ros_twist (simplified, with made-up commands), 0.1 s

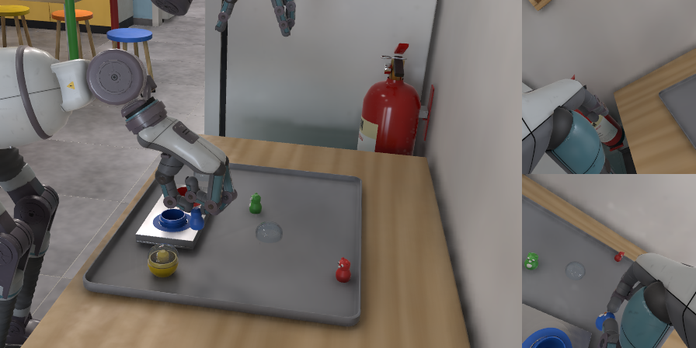R 602 -510 839, 0 0 -100, 98 -22 0, 2, tips 24 41 133, 27 72 135, 9 55 83. L 661 -34 1048, 0 0 -100, -100 0 0, 119, tips 21 14 152, 30 -130 154, 6 -130 154. Camera 719 -1364 1324, -2 90 -43, 100 4 5

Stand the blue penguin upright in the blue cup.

right_twist: {linear: {x: -0.125, y: 0.156, z: -0.002}, angular: {x: 0.02, y: 0.02, z: 0.11}}
right_gripper: {position: 0.000}
right_thumb: {thumb_x: 0.000, thumb_y: 0.000, thumb_z: 0.000}
right_index: {index_x: 0.007, index_y: -0.010, index_z: -0.006}
right_middle: {middle_x: 0.000, middle_y: 0.000, middle_z: 0.000}
left_twist: {linear: {x: 0.000, y: -0.001, z: 0.000}, angular: {x: 0.00, y: 0.00, z: 0.00}}
left_gripper: {position: 0.119}
left_thumb: {thumb_x: 0.000, thumb_y: 0.000, thumb_z: 0.000}
left_index: {index_x: 0.000, index_y: 0.000, index_z: 0.000}
left_middle: {middle_x: 0.000, middle_y: 0.000, middle_z: 0.000}
